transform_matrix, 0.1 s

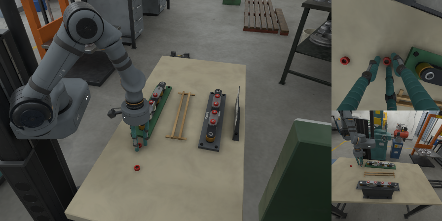R 373 -22 865, 0 0 -100, -70 71 0, 35. Base. Camera 489 -710 1581, -1 78 -62, 100 0 -1
matrix: -0.710 -0.704 -0.003 0.373 -0.704 0.710 -0.003 -0.022 0.004 0.000 -1.000 0.865; gripper: 0.035
base: 0.000 0.000 0.000

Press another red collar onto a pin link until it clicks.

matrix: -0.709 -0.705 -0.002 0.373 -0.705 0.709 -0.002 -0.022 0.003 -0.001 -1.000 0.865; gripper: 0.012
